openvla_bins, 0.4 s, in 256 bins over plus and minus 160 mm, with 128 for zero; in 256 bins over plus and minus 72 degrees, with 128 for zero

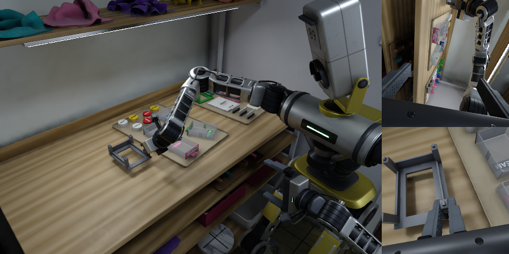R -170 89 1118, -49 34 80, 71 -37 60, 11. L 237 161 863, -56 -29 78, -9 -91 -40, 110. Base. Camera 738, 1 -85 -53

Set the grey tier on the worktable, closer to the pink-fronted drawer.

127 148 140 128 129 128 0 128 128 128 128 128 128 255 128 128 128
